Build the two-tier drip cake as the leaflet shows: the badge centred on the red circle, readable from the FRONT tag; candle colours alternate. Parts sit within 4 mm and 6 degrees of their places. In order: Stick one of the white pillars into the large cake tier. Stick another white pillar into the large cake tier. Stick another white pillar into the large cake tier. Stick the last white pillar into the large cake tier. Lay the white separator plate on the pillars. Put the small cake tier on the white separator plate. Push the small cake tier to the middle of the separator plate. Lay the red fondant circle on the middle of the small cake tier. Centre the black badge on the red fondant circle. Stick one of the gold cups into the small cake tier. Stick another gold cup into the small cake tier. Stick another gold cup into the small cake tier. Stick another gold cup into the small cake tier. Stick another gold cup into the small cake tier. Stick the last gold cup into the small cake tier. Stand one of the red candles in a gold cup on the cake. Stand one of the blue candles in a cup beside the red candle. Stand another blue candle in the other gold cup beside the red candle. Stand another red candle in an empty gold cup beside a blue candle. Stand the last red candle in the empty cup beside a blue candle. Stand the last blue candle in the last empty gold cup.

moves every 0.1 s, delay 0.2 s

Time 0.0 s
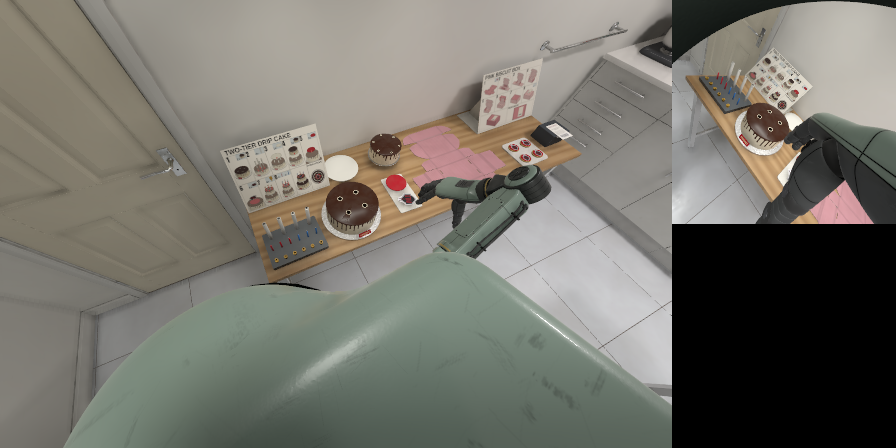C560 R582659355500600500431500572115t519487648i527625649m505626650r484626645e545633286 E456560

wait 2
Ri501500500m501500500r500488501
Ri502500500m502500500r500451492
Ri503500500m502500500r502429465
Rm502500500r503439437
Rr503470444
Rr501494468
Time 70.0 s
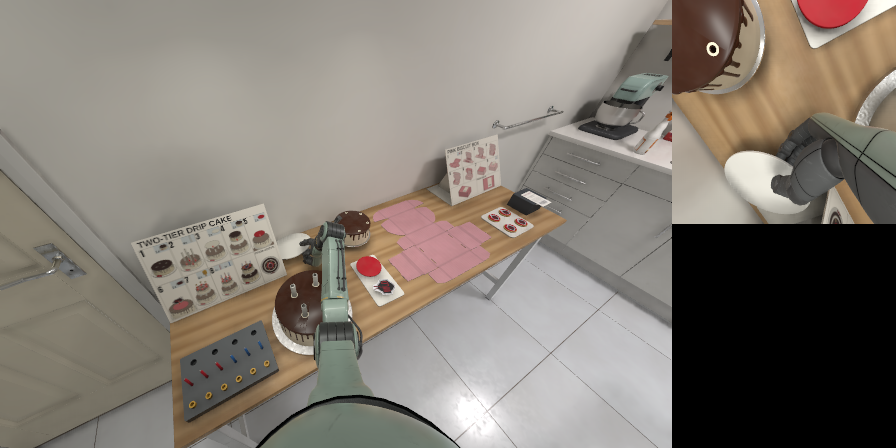C542 R467684420427537557529593478014t520541649i530576650m509573650r487548580e500642305 E513542

Rt500504500
Rt500504500
Rt500504500
Rt500504500
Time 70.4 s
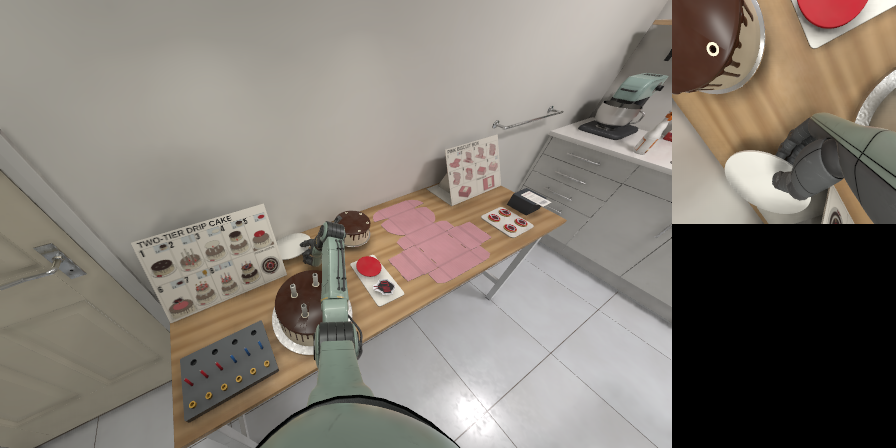C542 R467684420427537557529593478011t520546649i531577650m509576650r487548580e500642305 E513542

Rt500500499m500498499
Rt501507497i499496499m499495498r500500498
Rt502515493i498491497m499491496r500500496
Rt503523490i498488496m499488495
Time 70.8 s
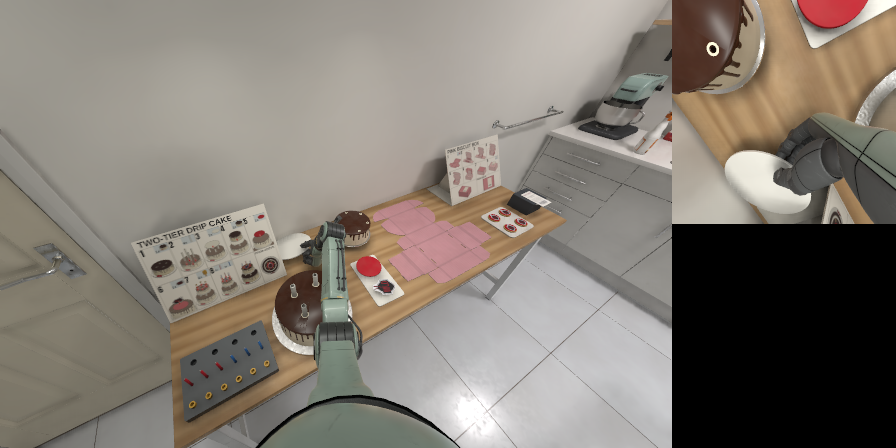C542 R467684420427537557529593478008t520549648i531577650m509575650r487548580e500642305 E513542

Rr500500496
R503496501500501499500t502518492r500500497
R506492501500503498500r500500497
R510485502500506496500m499490496r500500497
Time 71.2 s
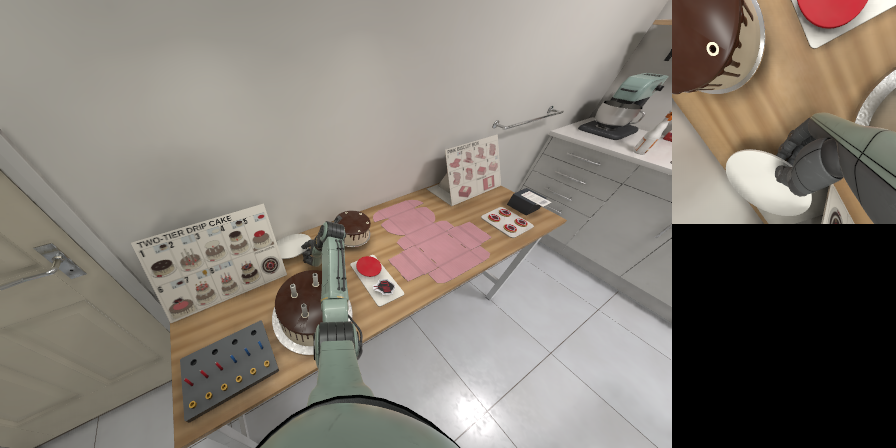C542 R467684420427537557530593477000t521555646i530573649m508572648r487548575e500642305 E513542

R513480502499508495500i499490497r500501497
R513476503499507495500
R512475502499506494500r500501497
R512474501498506494500
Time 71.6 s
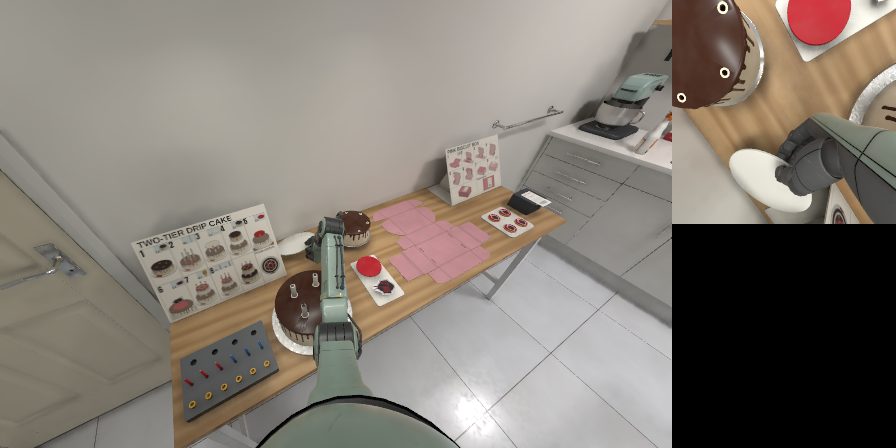C542 R473677421435542563533591474000t521554646i530573649m507571648r487549571e500642306 E513542

R511474500498505495500
R508473493501506492500r499501498
R505470483505507487500
R503468473508508483500
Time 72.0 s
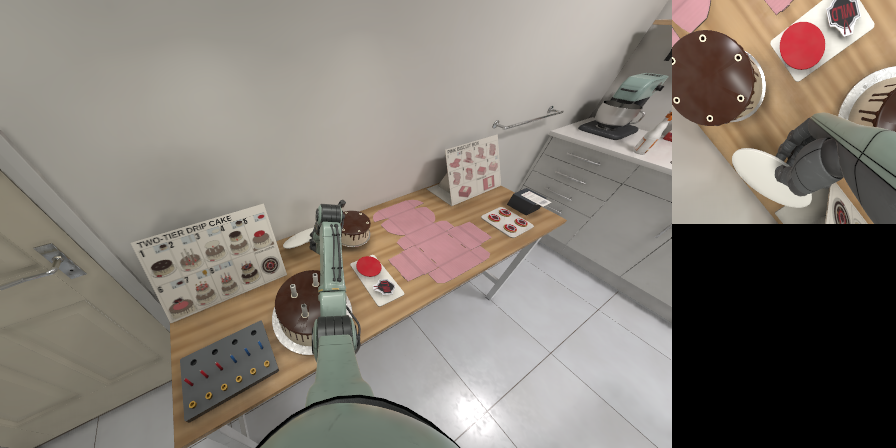C542 R478666421445549568539587469000t521554646i530573649m507571648r487550569e498640308 E513542

R501467467510509481500
R499467464511510480500
R499467461511510479500
R499467458512511479500
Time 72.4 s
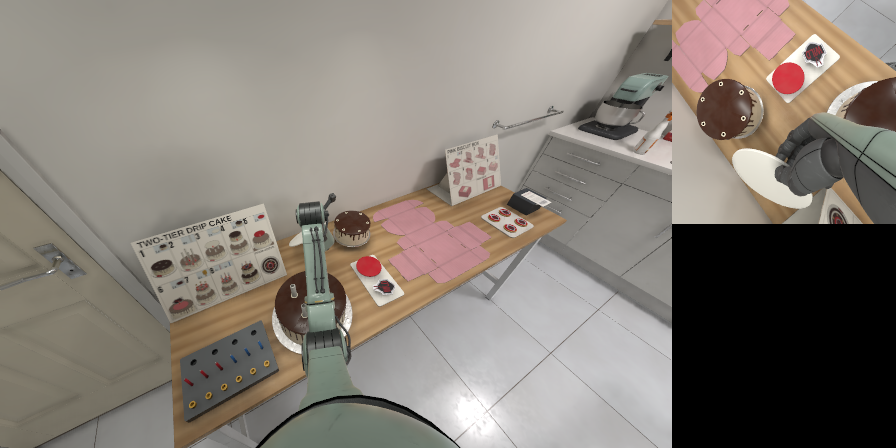C542 R481652410468551579557578473000t521554646i530573649m507571648r486551567e490647298 E513542

R499467456513511479500
R499467456513510479500
R499468456512510479500
R499468457512510480500
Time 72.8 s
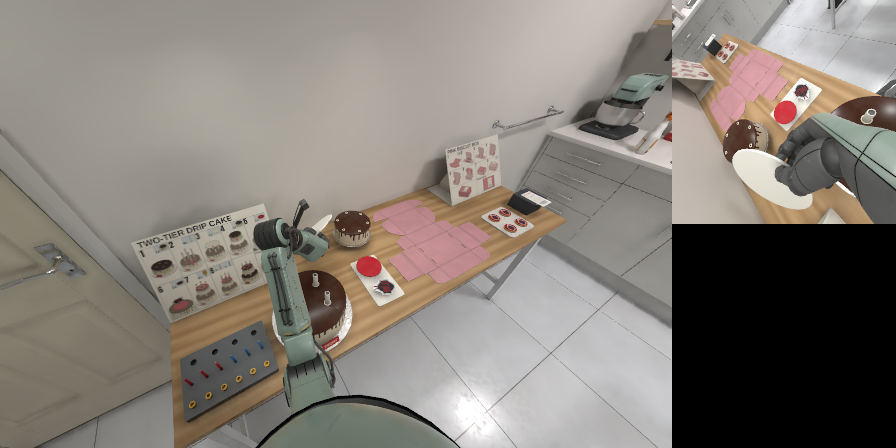C542 R482637391496542591575561475000t521554646i530573649m507571648r486551567e483654284 E513542

R499469457513510480500
R499469457513510479500t501519491r500501500
R499469457513509479500
R500469457512509480500
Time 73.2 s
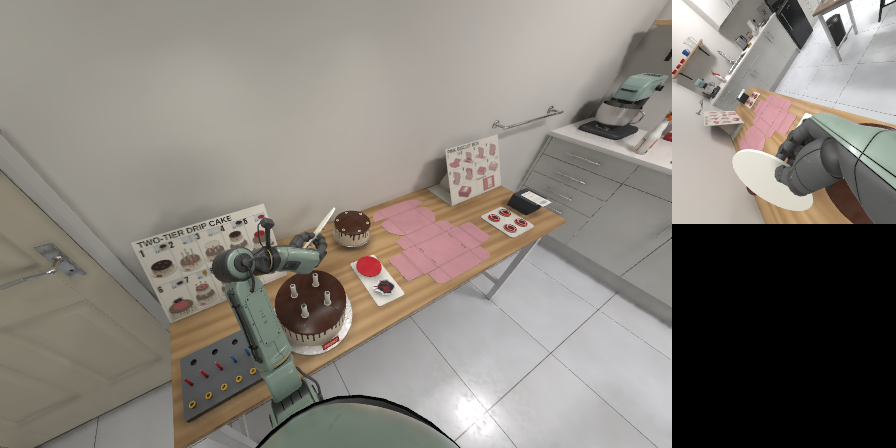C542 R483622372520522595587541472000t521554646i530573649m507571648r486551567e479658272 E513542

R500469457512510480500
R500469457513509480500
R500469457513509479500
R501469458513510479500
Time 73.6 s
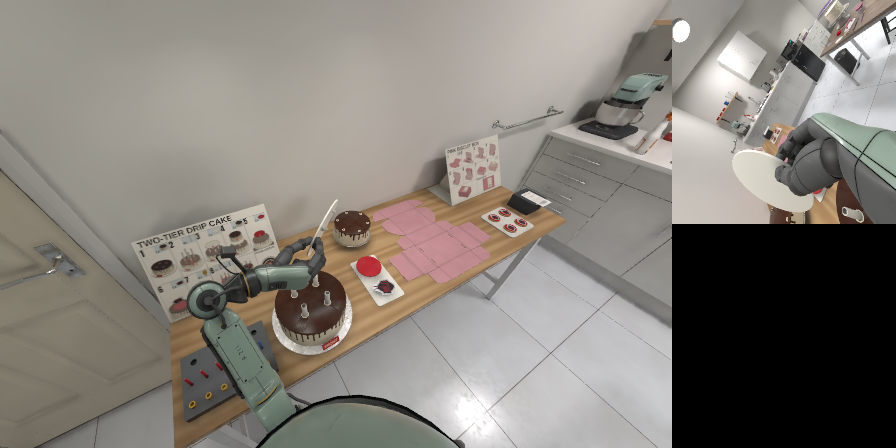C542 R483607353536497593592519465000t521554646i530573649m507571648r486551567e481661261 E513542

R501469458513510479500
R501471460513509480500
R500474464511509482500
R500478470509508485500
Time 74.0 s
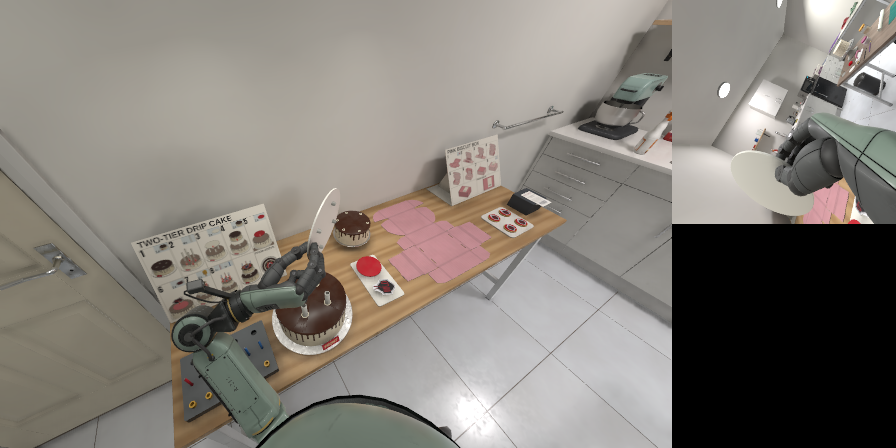C542 R484592333543469585589499454000t521554646i531573649m507571648r486552567e487664253 E513542

R500485480507505489500
R500492490505503493500
R500497496
hold
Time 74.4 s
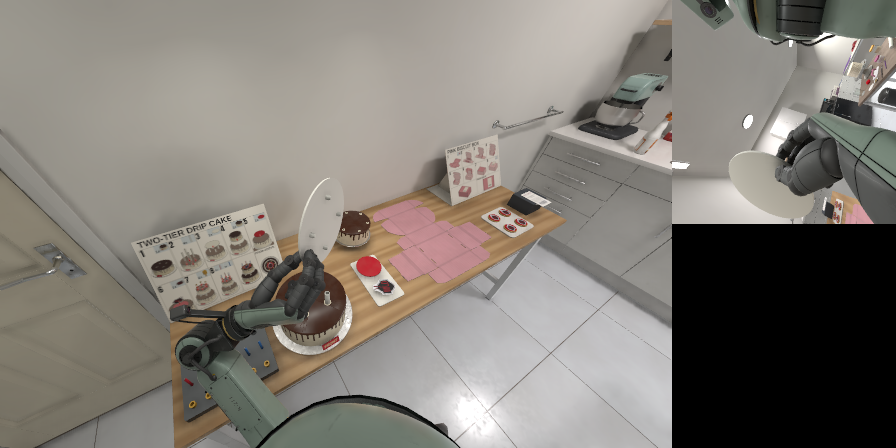C542 R484583322543452576583489446000t521555646i531573649m507571648r486552567e491665250 E513542

hold
Rt500518492
R500497500
R500493500e500493500
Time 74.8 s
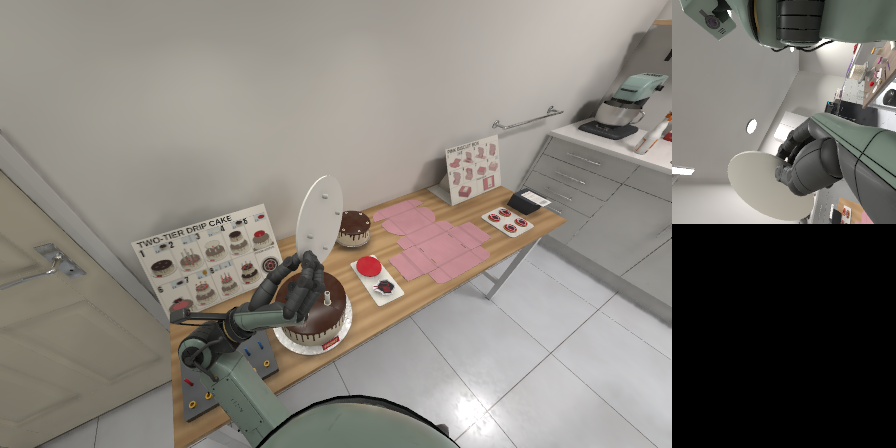C542 R484583321543450575583488445000t521555646i531573649m507571648r486552567e491665250 E513542

R500488500e500486500
R500483500e501482500
R500479500e499480501
R500474500e498479502
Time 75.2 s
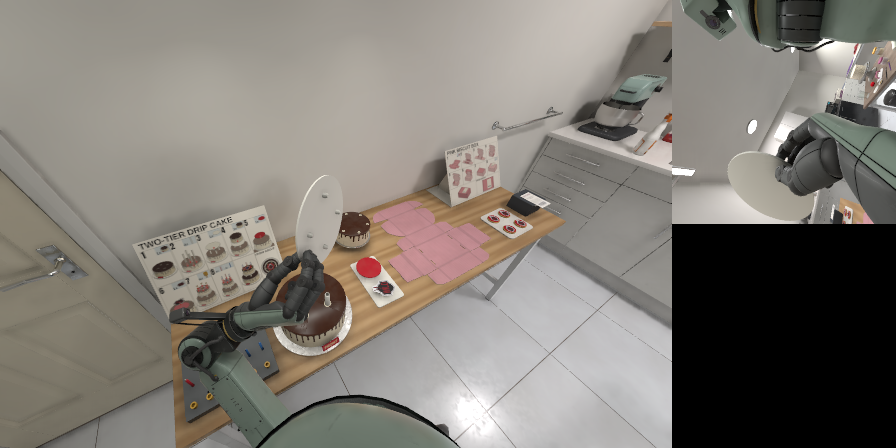C542 R484582321543450575582488445000t520555646i531573649m507571648r486552567e491664250 E513542

R500475500e498479502
R500479500e500480500
R500480500e500480500
R501480500e500480500
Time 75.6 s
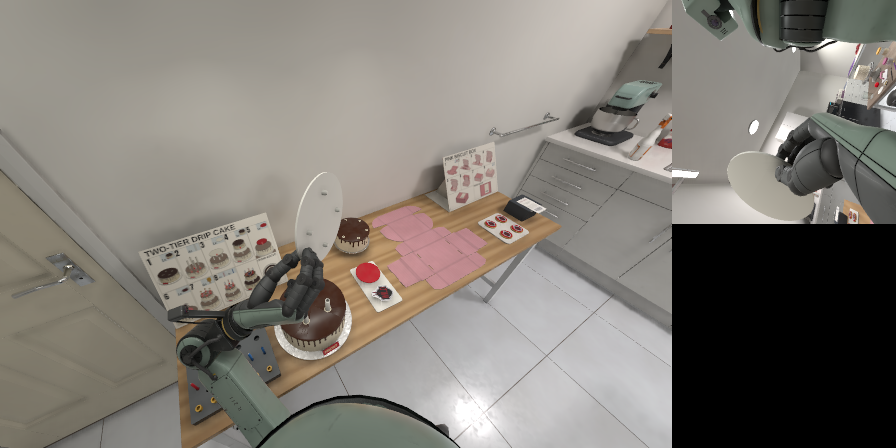C542 R484581321543450575583488445000t520555646i531573649m507571648r486552567e490663251 E513542

R501481500e501480500
R500480500e500480500
R500479500e500480500
R500480499e500480500
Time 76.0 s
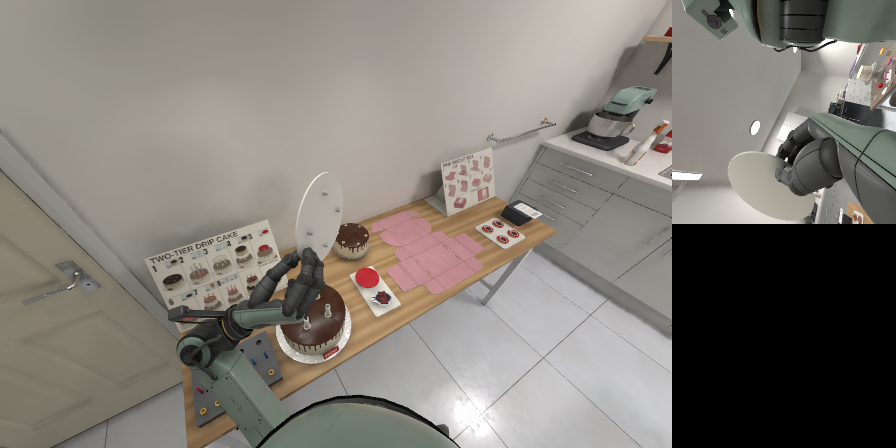C542 R484581321543450575583488445000t520555646i531573649m507571648r486552567e490663251 E513542

R500481499e500480500
R500480500e500480500
R500480500e500480500
R500481500e500480500
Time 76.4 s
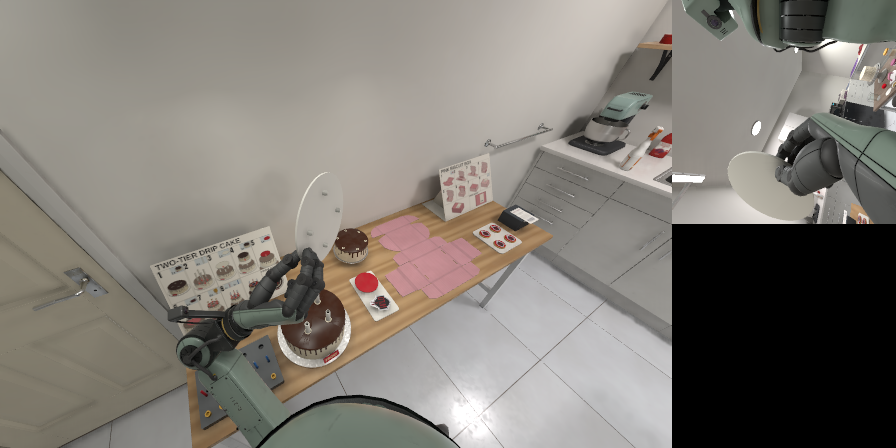C542 R484581321543450575583488445000t520555646i531573649m507571648r486552567e490663251 E513542

R500480500e500480500
R500480500e500480500
R500480500e500480500
R500481500e501480500
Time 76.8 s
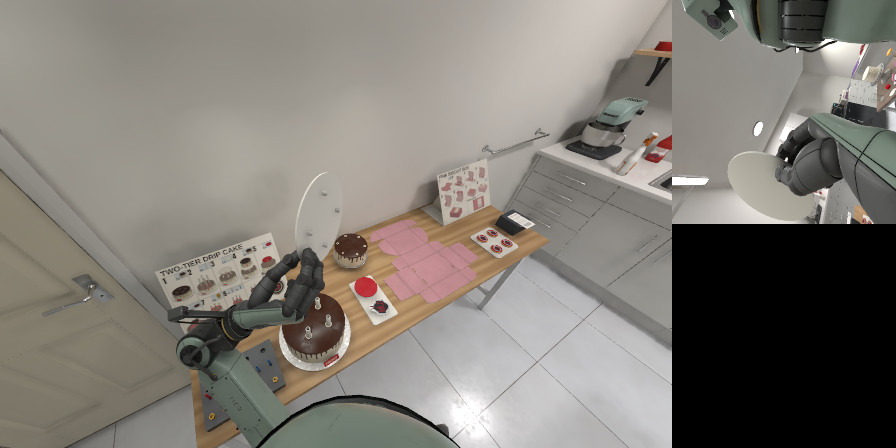C542 R484581321543450575583488445000t520555646i531573649m507571648r486552567e490663251 E513542

R500483500i498489496m500492497e502480499
R501488500e503482497
R501494500e502490498
R500498500
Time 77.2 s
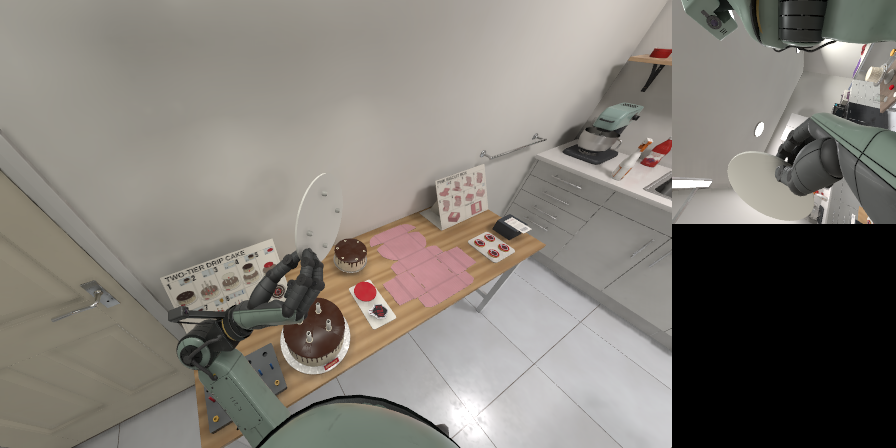C542 R484582321543450575583488445000t520555646i530573649m507571648r486552567e491664250 E513542

hold
hold
hold
hold
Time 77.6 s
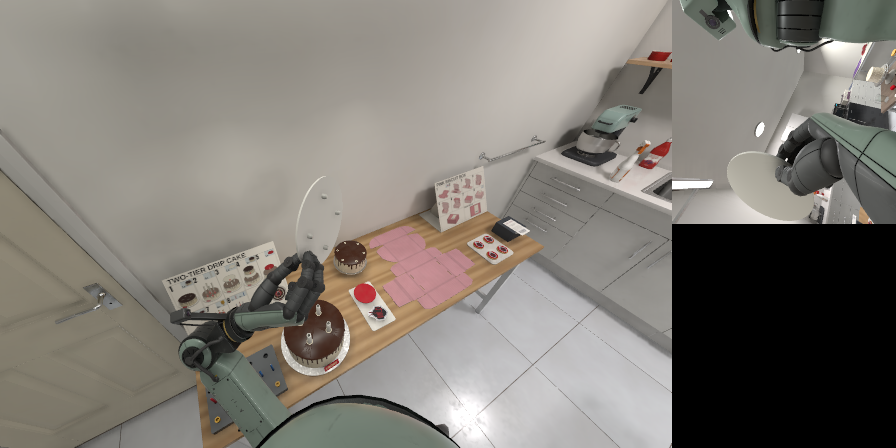C542 R484583321543450575583488445000t520555646i530573649m508571648r486552567e491665250 E513542

R500502500497501498500
R499506501492502495500
R497512501485504491500
R495518502478505488500
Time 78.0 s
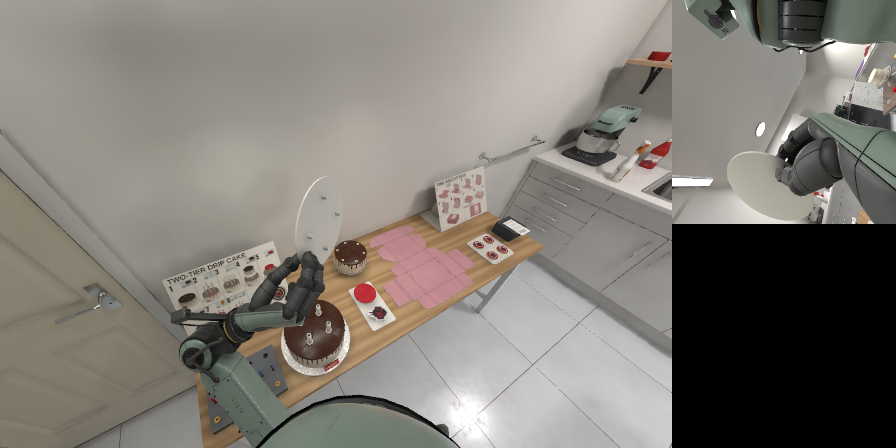C542 R484584321543453577581482444000t520555646i530573649m508571648r486552567e493665248 E513542

R494522503473506485500
R493525504471507482500
R493527505470507481500
R493528505469508481500
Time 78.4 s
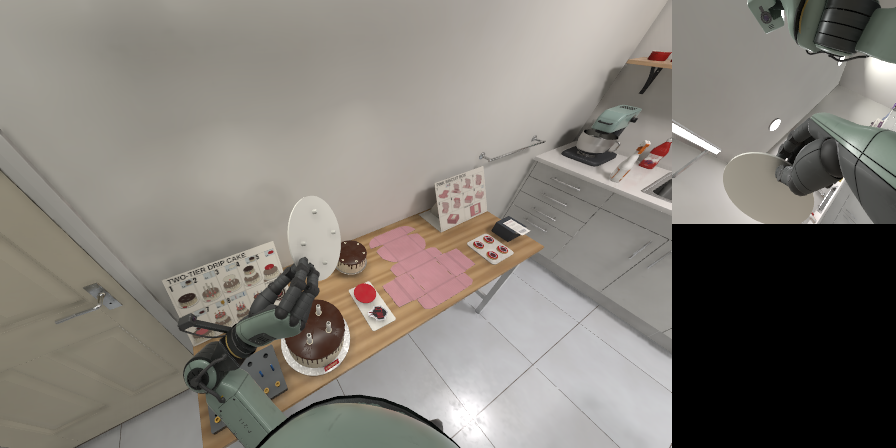C542 R481595323542476587568444452000t520555646i530573649m508572649r486552567e501666241 E513542

R492528505469507480500t500517492m500490496
R491528506469506480500
R492528506470506480500
R492528507470506479500
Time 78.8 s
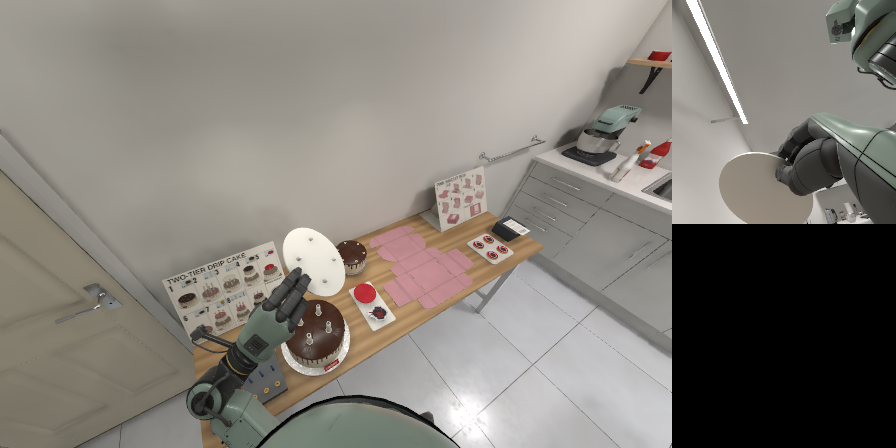C542 R478609326550505587542411482000t520555646i530573649m508572649r486552567e508666236 E513542

R492529507470506479500
R492529507470505479500
R492530507470504479500
R492530507470503478500
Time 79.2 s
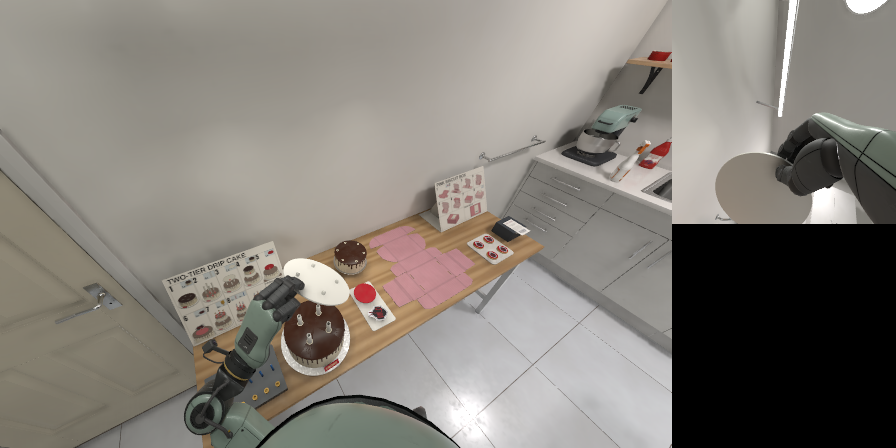C542 R475623328562525574511403523000t520555646i530573649m508572649r486552567e510666236 E513542

R492530507470502478500
R493530507470502478500
R493530506470501478500
R493530506471500478500
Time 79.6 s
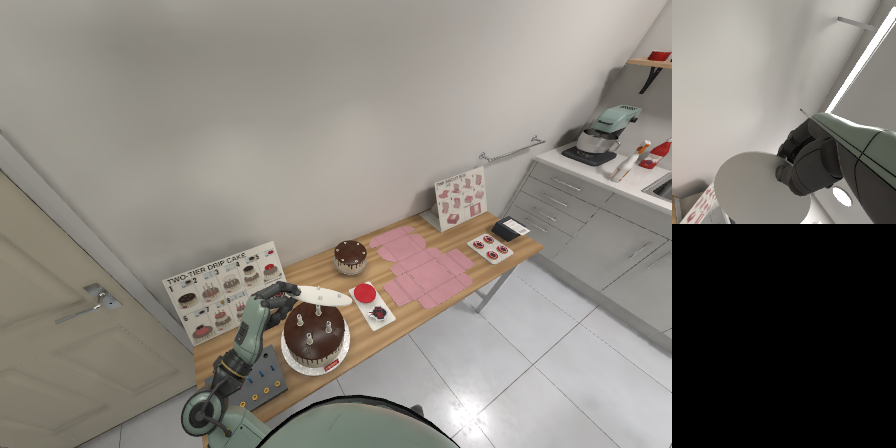C542 R472637331575532557483425564000t520555646i530573649m508572649r486552567e508666237 E513542

R494530506471499478500
R494530506470499479500
R495530506470498479500
R495529506470497478500
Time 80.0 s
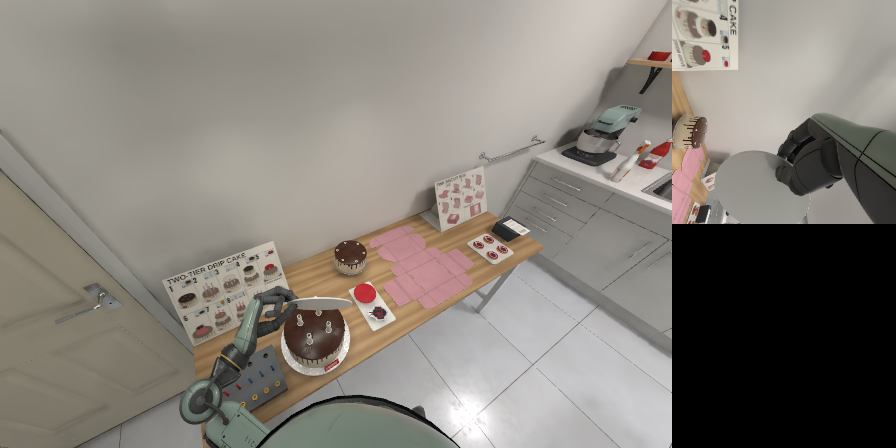C542 R470651333586527543465470589000t520555646i530573649m508572649r486552567e503666239 E513542

R495530505470496478500
R495529505470495480500t500516493m499489494
R497528505469495480500
R497528504469494480500
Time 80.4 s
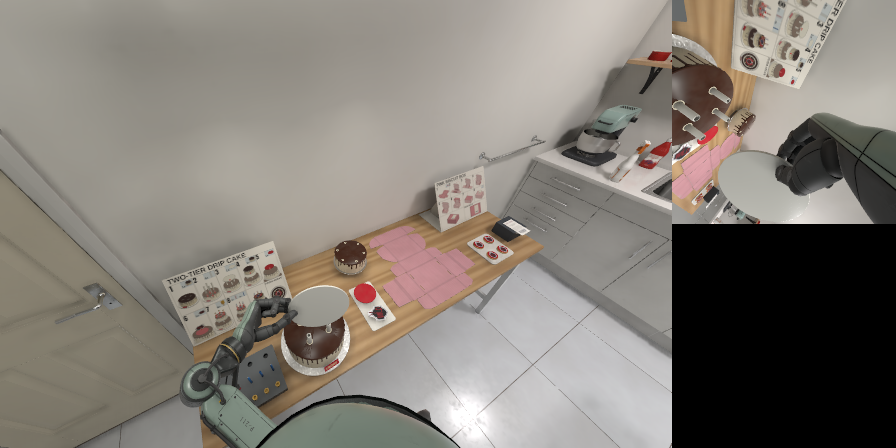C542 R468664335591516538459525588000t520555646i530572649m508572649r486552567e497666243 E513542

R497528504470494481500
R497527504470493481500
R498526504469492481500
R498526503469492482500
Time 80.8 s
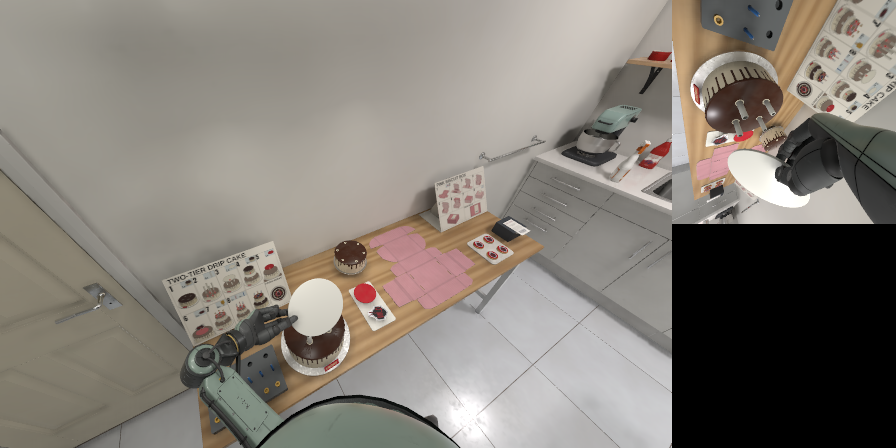C542 R467676337591506541468573560000t520554646i530572648m508571648r486552567e490665249 E513542

R499526503469492482500
R499525503469492483500t500519492i499491497m500490496
R499524502472492485500
R499522501476493487500
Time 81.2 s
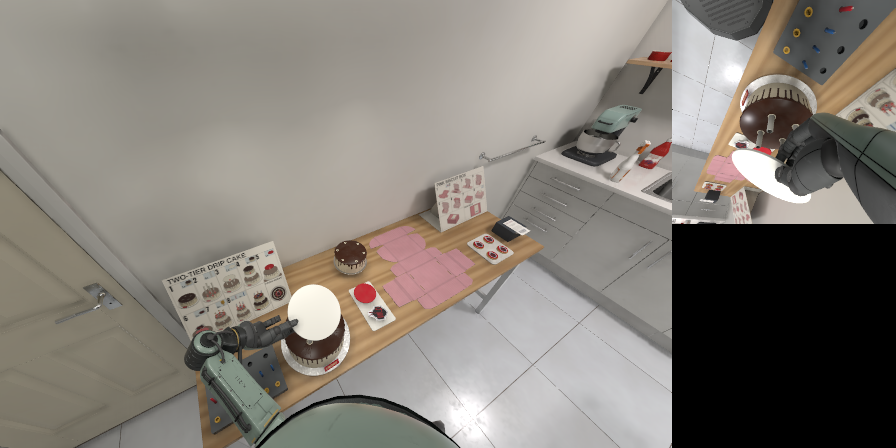C542 R466688339586503551488598515000t520553647i530572648m508571648r486552567e483663256 E513542

R500518501485496493500
R500513501494498498500
R500507500
hold
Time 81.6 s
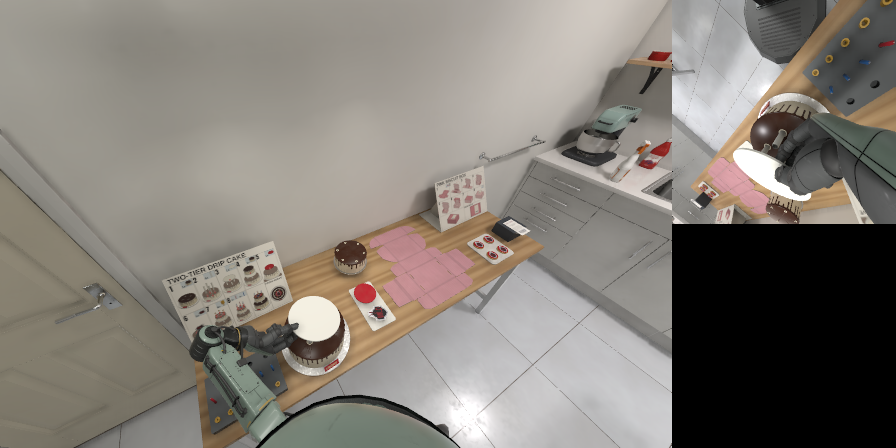C542 R465696340583505556501600490000t520553647i530571648m509571649r486552567e480661259 E513542

hold
hold
R500501500501500499500
R500504499503499498500
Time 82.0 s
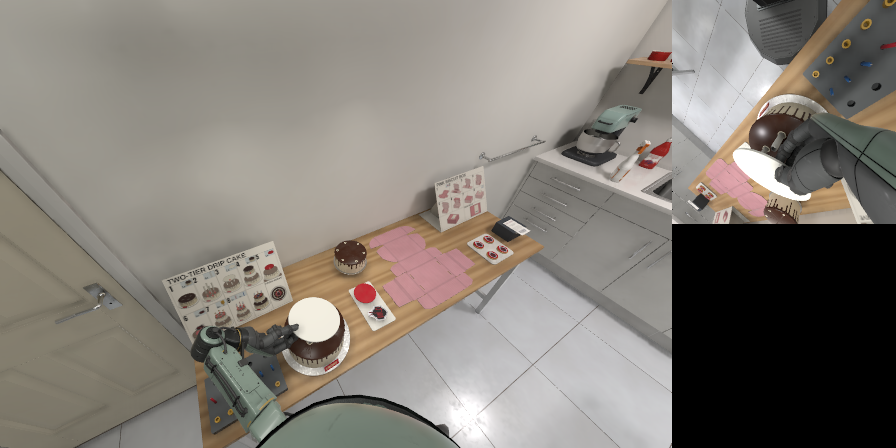C542 R465697340583505556500600490000t520553647i530571648m509571649r486552567e480661259 E513542

R500507498505497497500
R500510498507495496500
R500512498508495495500
R499512498507495496500
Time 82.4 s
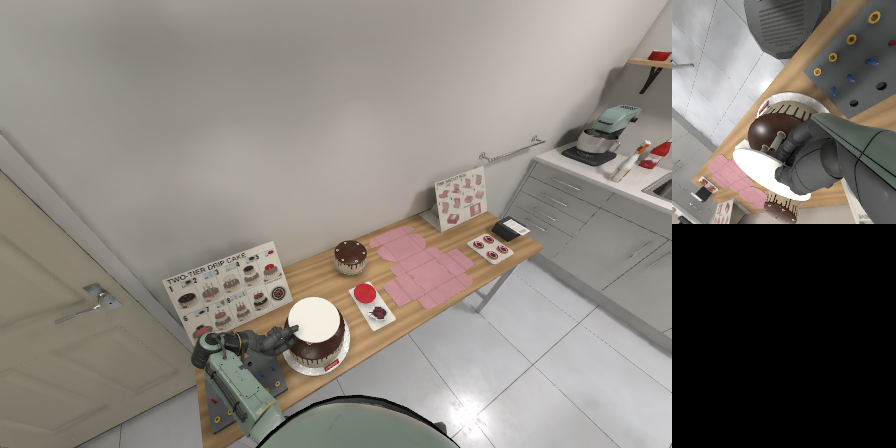C542 R465699340580498559505600497000t520553647i530571648m509571649r486552567e481662257 E513542

R499509498505496497500
R500505499503498498500
R500503500502499499500
R500503499t501520491i499492498
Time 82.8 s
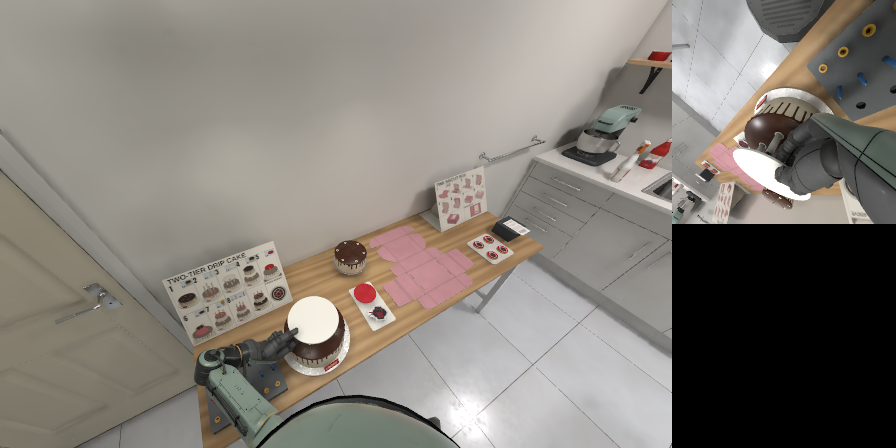C542 R465703339577489563510599506000t520553647i530571648m509571649r486552567e482663255 E513542

R500503499
R500503500
R500503500
R501504500
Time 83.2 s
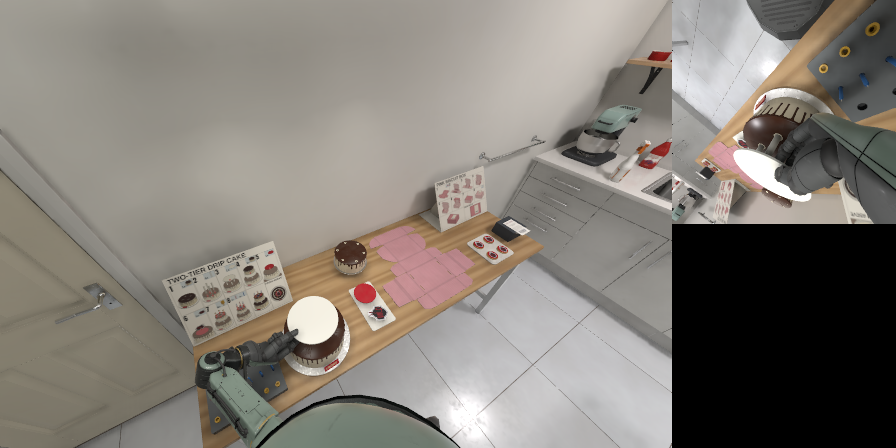C542 R465704339577488563510599507000t520553647i530572649m509571649r486552567e482663255 E513542

R500504500
R500503500
R500502500
R500502500t500521491i499490497m499489496
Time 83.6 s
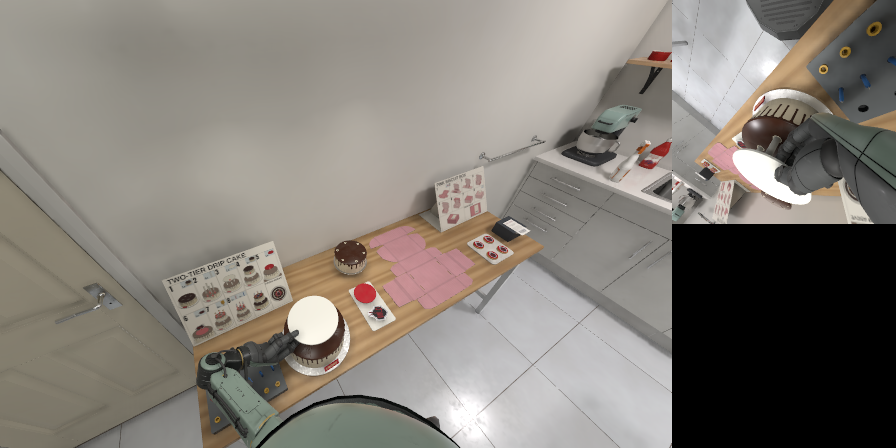C542 R465706339577488563510599507000t520553647i530572649m509571648r486552567e482662255 E513542

hold
hold
hold
hold
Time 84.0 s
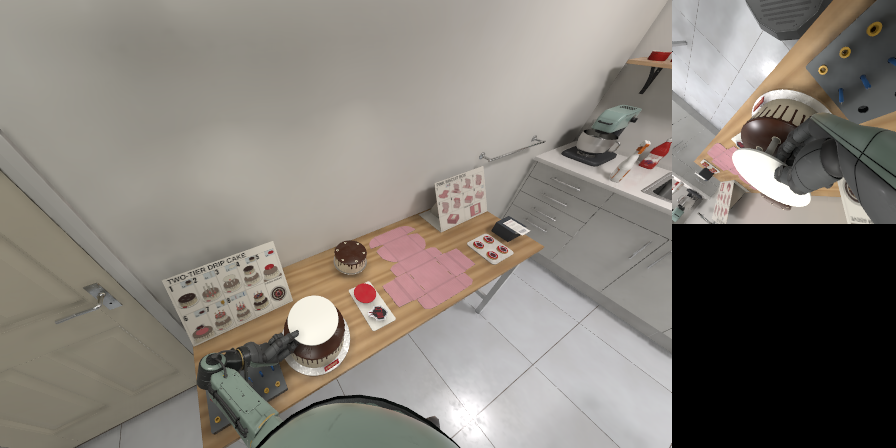C542 R465707339577488563510599507000t521553647i531572649m509570649r486552567e481662255 E513542

R501495500
R501489500
R500487500
R500488500
R500493500
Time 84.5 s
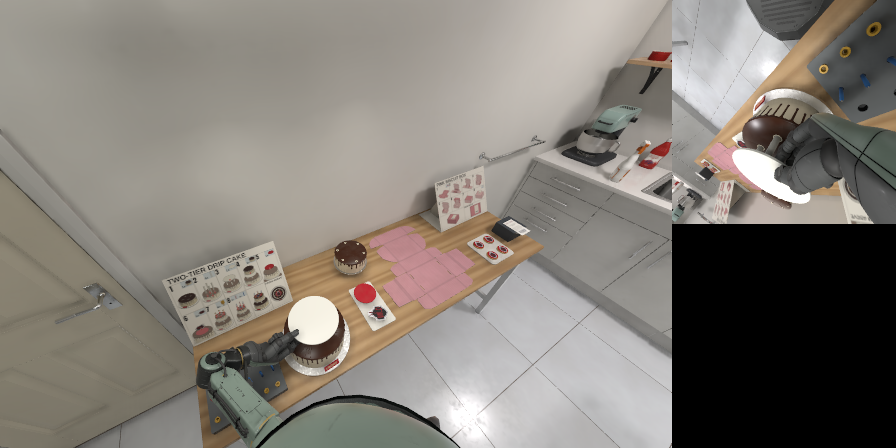C542 R465704339577489563510599506000t521553647i531571649m509571649r486552567e482663255 E513542

hold
R500499500
hold
hold
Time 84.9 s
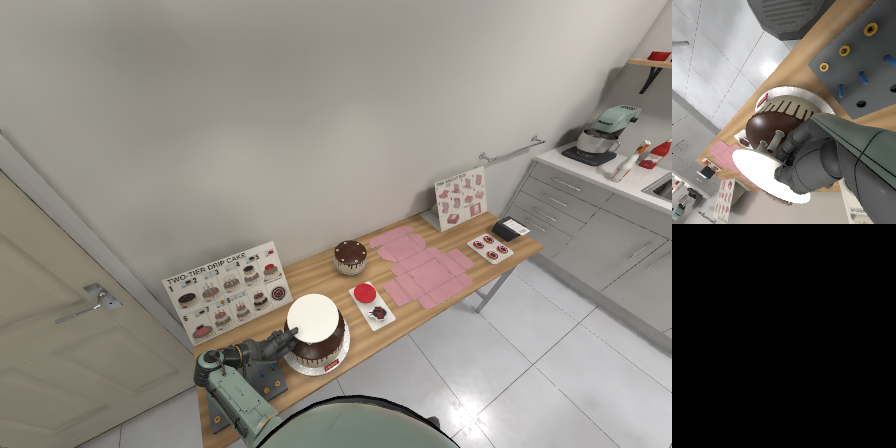C542 R465701339577489563510599506000t521553647i531571649m509571649r486552567e483663255 E513542

R500502500499501500500
R500504502498501500500
R500504503498501501500t501522490i498491497
R500504502498502501500
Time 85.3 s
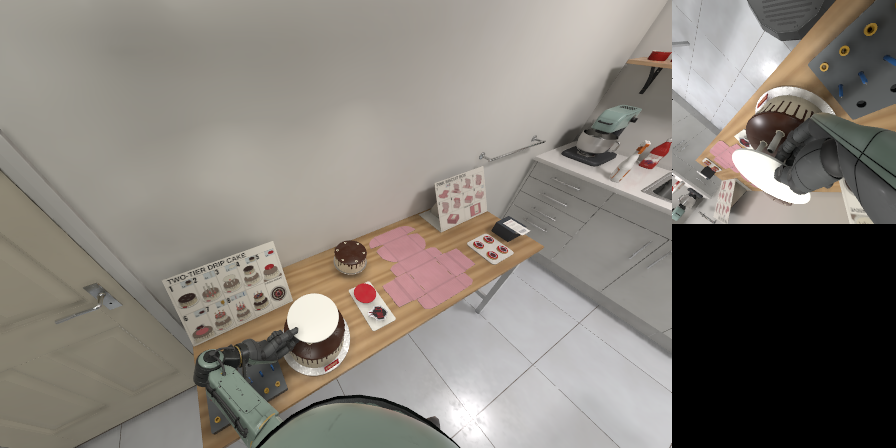C542 R465702339577489563510599505000t521553647i531571649m509571649r486552567e482662256 E513542

R500503501
R500502500
R500503500
R500504500
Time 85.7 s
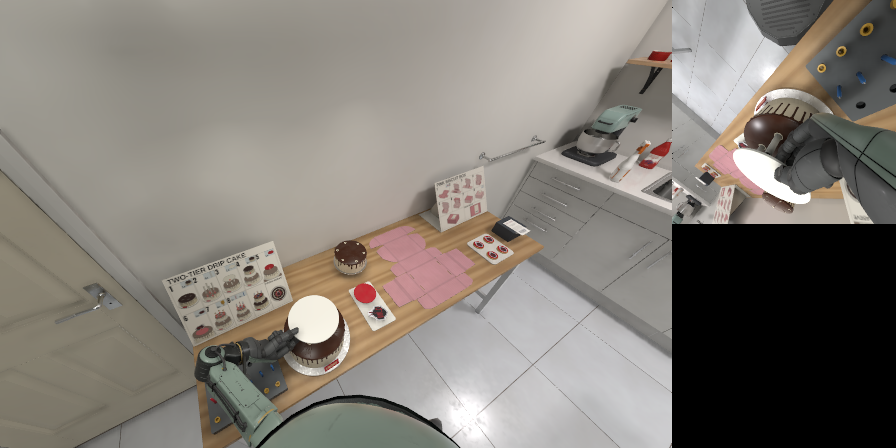C542 R465704340578491561509600503000t521553647i530572649m509571649r486552567e481662257 E513542

R500504500
R500504500
R500503500
R500503499
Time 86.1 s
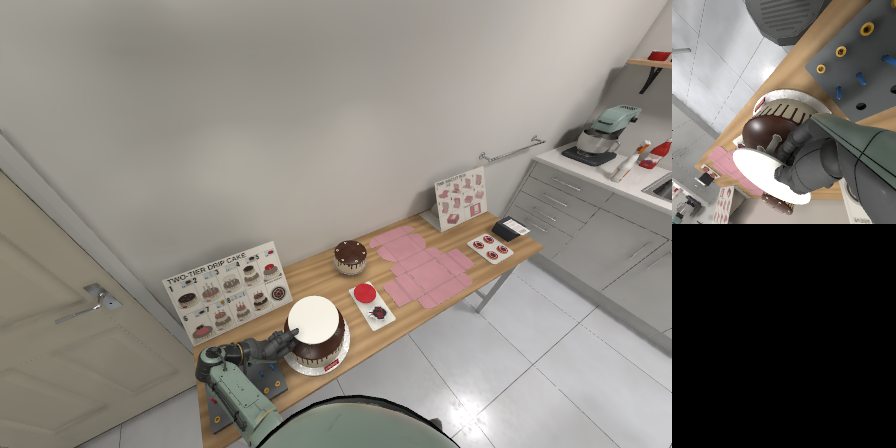C542 R465705340578491561509600503000t521553647i530572649m509571649r486552567e480662257 E513542

hold
R500502500
hold
hold
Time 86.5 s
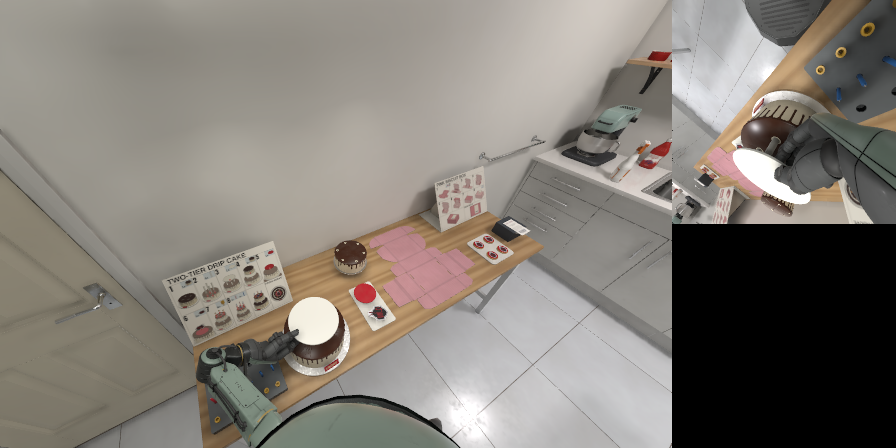C542 R464706340578491561509600503000t521553647i530572649m509571649r486552567e480662257 E513542

hold
Rt500511496i500496499m499494498
Rt500501500i500499500m500499500
Rt500499500i500501500m500501500
hold
